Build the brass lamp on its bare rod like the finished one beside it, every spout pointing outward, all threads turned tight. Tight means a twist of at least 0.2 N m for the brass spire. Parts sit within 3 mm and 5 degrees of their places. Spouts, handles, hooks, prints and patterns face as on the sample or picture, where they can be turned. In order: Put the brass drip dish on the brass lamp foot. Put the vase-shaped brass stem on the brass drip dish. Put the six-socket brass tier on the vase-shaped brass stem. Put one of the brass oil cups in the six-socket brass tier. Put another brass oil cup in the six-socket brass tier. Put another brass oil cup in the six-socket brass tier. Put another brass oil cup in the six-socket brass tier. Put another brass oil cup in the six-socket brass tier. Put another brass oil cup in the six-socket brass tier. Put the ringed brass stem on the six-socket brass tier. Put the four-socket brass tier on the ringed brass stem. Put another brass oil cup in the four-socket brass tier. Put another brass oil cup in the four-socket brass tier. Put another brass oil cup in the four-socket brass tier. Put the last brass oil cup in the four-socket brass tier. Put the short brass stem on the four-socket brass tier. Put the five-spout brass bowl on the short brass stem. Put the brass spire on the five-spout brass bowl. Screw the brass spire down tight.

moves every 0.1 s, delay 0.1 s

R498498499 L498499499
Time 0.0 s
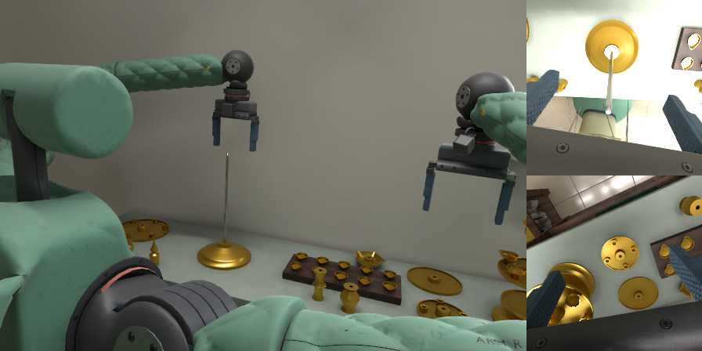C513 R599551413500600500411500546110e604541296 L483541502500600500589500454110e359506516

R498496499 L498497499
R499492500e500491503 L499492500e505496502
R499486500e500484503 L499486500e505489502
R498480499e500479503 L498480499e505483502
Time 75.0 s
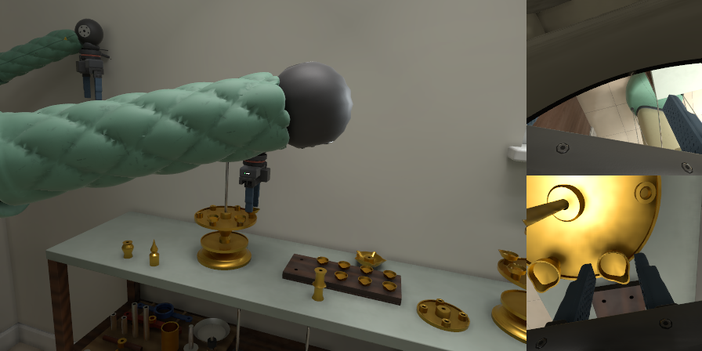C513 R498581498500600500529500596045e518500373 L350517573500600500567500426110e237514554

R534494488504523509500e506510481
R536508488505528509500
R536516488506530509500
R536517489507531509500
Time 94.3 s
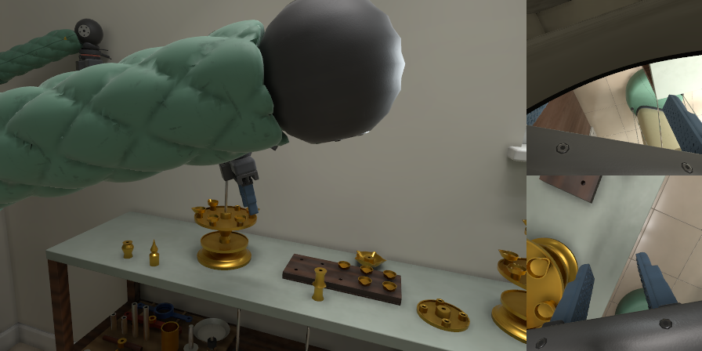C513 R505568449526596510535500406045e515495320 L350516573500600500567500426110e237514554

R561507501500488500500
R560511507501488500500e504513502
R558516514501487499500e505509513
R552520521500487499500e507509524
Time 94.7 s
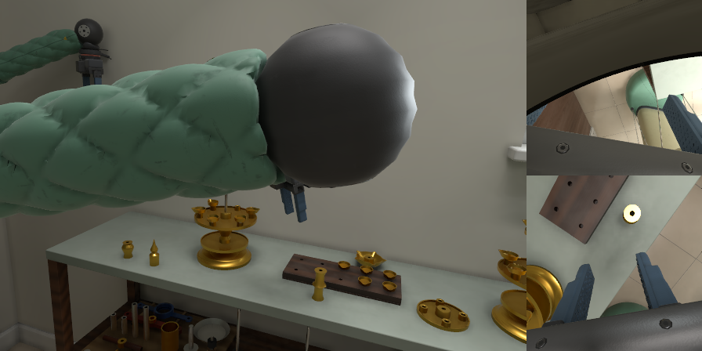C513 R531572451523596514551500414045e516500318 L350516573500600500567500426110e237514554

R547525528500488499500e509512534
R541530535501488499500e510514543
R535534539501488499500
R532536539501490499500
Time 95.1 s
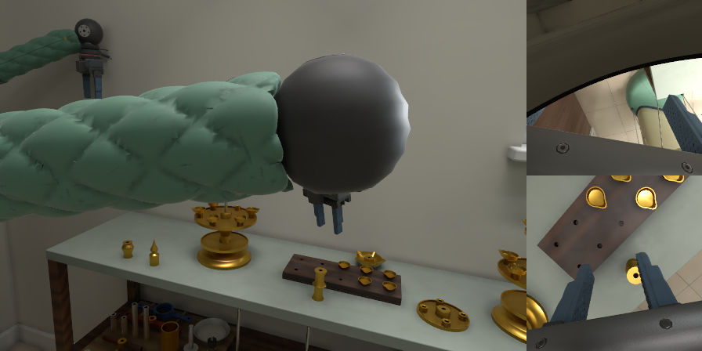C513 R551584463520596518566500425045e520506332 L350517573500600500567500426110e237514554

R529538538501492500500
R522539530501495500500e505522546
R514538520e503520536
R506529509501499499500
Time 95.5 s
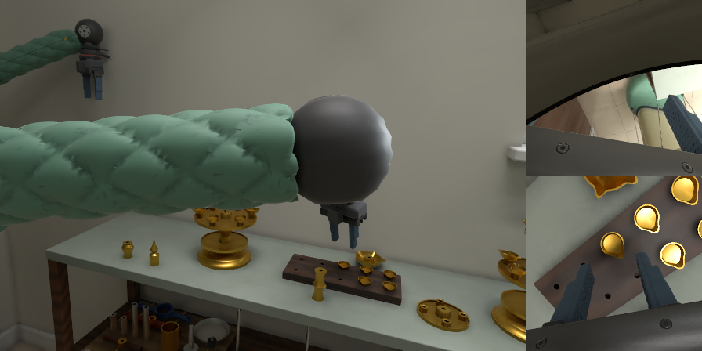C513 R563600477518596520573500432045e522514347 L350517573500600500567500426110e237514554

R500519503
R499507500
R499502499
hold
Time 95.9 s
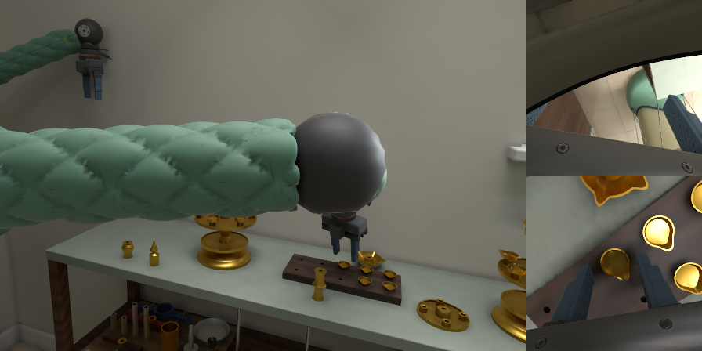C513 R564607478519596521574500432045e523516349 L350516573500600500567500426110e237514554

hold
R499505500
R499511499
R499513499
